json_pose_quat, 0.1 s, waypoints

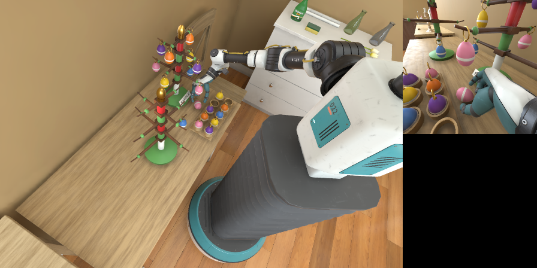R 307 -461 41, -1 59 -81, 97 21 14, 34, tips 15 13 124, 15 80 125, 6 44 75, -10 40 66, -22 39 60. Base. Camera 443 282 904, -14 -52 -84, -99 1 16
{"arm": {"position": [0.307, -0.461, 0.041], "rotation": [0.191, -0.582, -0.753, -0.242], "gripper": 0.034, "thumb": [0.015, 0.013, 0.124], "index": [0.015, 0.080, 0.125], "middle": [0.006, 0.044, 0.075], "ring": [-0.010, 0.040, 0.066], "little": [-0.022, 0.039, 0.060]}, "base": [0.000, 0.000, 0.000]}

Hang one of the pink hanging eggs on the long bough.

{"arm": {"position": [0.310, -0.452, 0.026], "rotation": [0.192, -0.580, -0.755, -0.236], "middle": [0.007, 0.044, 0.074], "ring": [-0.010, 0.041, 0.066], "little": [-0.021, 0.039, 0.060]}}
